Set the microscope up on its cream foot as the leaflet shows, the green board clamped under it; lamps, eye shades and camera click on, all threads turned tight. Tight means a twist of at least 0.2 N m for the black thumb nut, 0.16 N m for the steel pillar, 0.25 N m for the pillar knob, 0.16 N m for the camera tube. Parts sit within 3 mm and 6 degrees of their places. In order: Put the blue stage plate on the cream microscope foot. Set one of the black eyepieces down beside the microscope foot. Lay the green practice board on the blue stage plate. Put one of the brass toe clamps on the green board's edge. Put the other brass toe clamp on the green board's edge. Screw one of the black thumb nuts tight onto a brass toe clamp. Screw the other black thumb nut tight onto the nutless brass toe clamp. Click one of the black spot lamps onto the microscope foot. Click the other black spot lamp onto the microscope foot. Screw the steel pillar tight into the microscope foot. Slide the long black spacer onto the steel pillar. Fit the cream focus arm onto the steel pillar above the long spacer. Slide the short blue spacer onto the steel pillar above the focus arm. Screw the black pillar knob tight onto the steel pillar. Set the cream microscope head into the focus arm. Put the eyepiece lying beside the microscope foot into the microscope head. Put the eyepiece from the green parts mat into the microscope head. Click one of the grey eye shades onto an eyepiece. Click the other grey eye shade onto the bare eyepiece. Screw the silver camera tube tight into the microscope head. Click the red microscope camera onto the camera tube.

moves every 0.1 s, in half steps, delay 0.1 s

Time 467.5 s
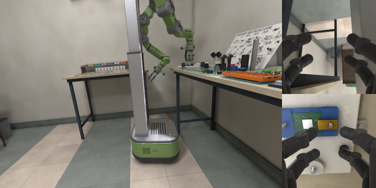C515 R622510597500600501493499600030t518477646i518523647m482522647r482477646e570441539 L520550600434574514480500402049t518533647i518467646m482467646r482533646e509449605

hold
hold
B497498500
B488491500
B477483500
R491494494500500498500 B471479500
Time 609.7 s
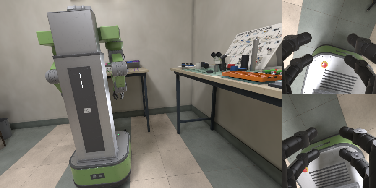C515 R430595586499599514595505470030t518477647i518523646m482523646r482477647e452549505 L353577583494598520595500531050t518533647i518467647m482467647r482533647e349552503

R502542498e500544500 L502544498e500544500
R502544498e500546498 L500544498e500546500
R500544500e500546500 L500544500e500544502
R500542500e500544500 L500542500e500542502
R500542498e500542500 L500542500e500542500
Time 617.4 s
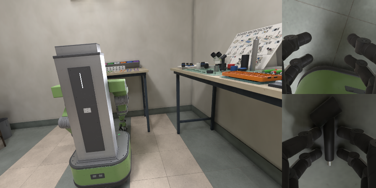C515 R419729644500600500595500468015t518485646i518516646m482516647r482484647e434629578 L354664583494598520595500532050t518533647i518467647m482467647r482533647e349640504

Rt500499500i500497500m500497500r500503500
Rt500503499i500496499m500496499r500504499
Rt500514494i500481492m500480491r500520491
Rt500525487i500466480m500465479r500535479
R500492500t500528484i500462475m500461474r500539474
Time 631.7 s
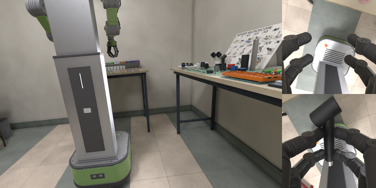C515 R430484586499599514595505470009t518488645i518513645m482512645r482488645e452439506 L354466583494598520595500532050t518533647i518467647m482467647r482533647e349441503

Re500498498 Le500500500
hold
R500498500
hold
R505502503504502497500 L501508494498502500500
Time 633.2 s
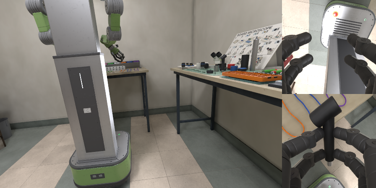C515 R446495607549574547581483444009t518488645i518512645m482512645r482488645e452448510 L354511553498599486598505518050t518533647i518467647m482467647r482533647e347448486

R480492553545492479500 L497588403473510495500
R465490550545486483500 L495582395471510496500
R450488547544480485500 L494572389471510496500
R439488543542474487500 L491564385471510496500
R428488539539470492500 L491560384471512496500
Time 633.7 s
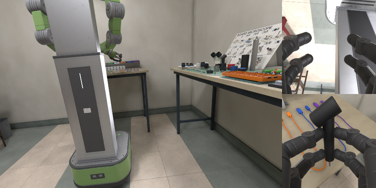C515 R438492622552541575584490447009t518488645i518512645m482512645r482488645e450454513 L353533525499592460600504508050t518533647i518467647m482467647r482533647e347449478

R417490531536468495500 L490558382469512496500
R407494523532464498500 L491558384469510496500
R403500514528462498500 L490554392473510495500
R400506508524460499500 L492544410479508496500
R400510500518460500500 L496528438485506497500
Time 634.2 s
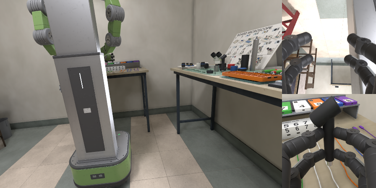C515 R411490630524511596597500476009t518488645i518512645m482512645r482488645e447458517 L350549491497576436600501496050t518533647i518467647m482467647r482533647e347451474

R400514492515460501500 L498514470492504500500
R405516486510462500500 L500504492
R418516486508466500500
R436512488506472501500
R468508492
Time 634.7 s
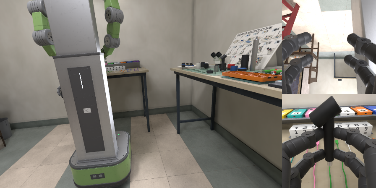C515 R389493627496502600600501504009t518488645i518512645m482512645r482488645e445459519 L349551487496574433600500494050t518533647i518467647m482467647r482533647e346451474

R491502496500494500500
hold
hold
hold
hold
B502498496
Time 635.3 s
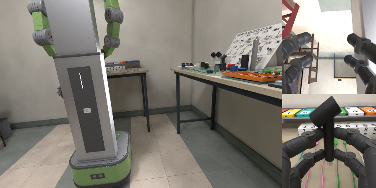C515 R386493627491502600600501509009t518488645i518512645m482512645r482488645e445460519 L349551487496574433600500495050t518533647i518467647m482467647r482533647e346451474

B506492486
R502500502 B511484473
B516477461
B521470450
B524464441
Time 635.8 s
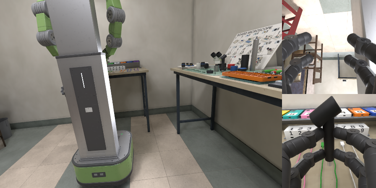C515 R401493631498501600600500502009t518488645i518512645m482512645r482488645e452460520 L354551495492574434599500487050t518533647i518467647m482467647r482533647e350451483

B527459433
B528456428
B530454424
B530454423
B530454423
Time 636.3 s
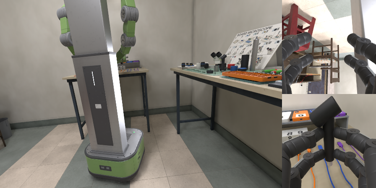C515 R458494642523502597597501477009t518488645i518512645m482512645r482488645e479460521 L379551521475574438593500463050t518533647i518467647m482467647r482533647e372451510

B528456426
B527459432
B524464440
B521469448
B516476459
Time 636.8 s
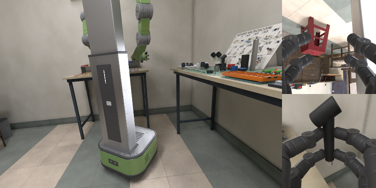C515 R518494636548502588588501452009t518488645i518512645m482512645r482488645e507460514 L410551541459574446580501440050t518533647i518467647m482467647r482533647e400451531

B512483471
B507491484
B504497492
B508499488
B519498475
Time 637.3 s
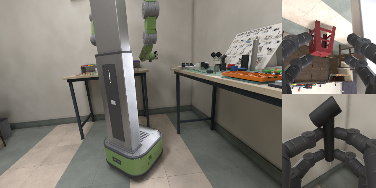C515 R539493630556502583583501444009t518488645i518512645m482512645r482488645e517460510 L422551545454574451574501432050t518533647i518467647m482467647r482533647e412451538

B530495459
B539493447
B547491437
B552489430
B554488426
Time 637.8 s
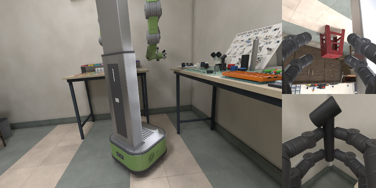C515 R568493629569502573573501431009t518488645i518512645m482512645r482488645e527460513 L439551563447574458562500422050t518533647i518467647m482467647r482533647e428451557

B553489426
B550490430
B546491436
B540492445
B531494457
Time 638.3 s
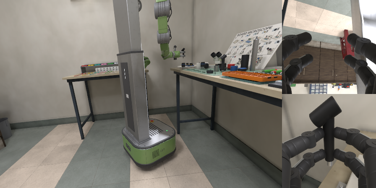C515 R619494614586502551551501414009t518488645i518512645m482512645r482488645e548460514 L478551587438574475538500407050t518533647i518467647m482467647r482533647e467451586

B521496471
B510499486
hold
hold
hold
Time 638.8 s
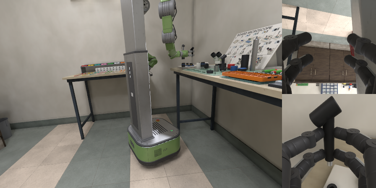C515 R632494607590502544544501410009t518488645i518512645m482512645r482488645e552460513 L489551591436574480531501405050t518533647i518467647m482467647r482533647e474451590

hold
hold
hold
hold
hold
